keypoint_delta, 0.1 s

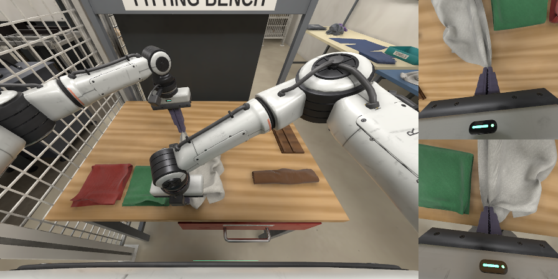R -81 496 164, 0 99 10, 100 0 1, 3. L -112 397 409, 11 99 3, -99 11 0, 2. Base. Head 0 49. Camera 1373, 0 75 66, 100 0 0

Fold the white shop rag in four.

R497504500488500500514499500 L500500501504500499495501499 B500500500 E500500
